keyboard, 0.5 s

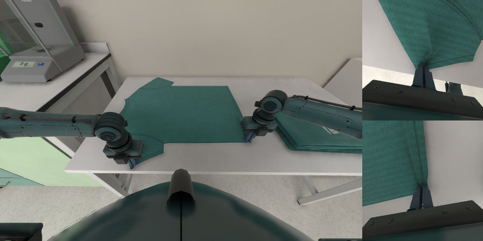R 302 449 324, 1 100 2, 100 -1 -2, 4. L -185 449 213, 0 100 1, 100 0 -1, 3. Base. Head 0 46. Camera 463, 0 72 70, 100 0 0

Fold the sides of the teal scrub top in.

R> r8 x2 L> r13 s1 x2
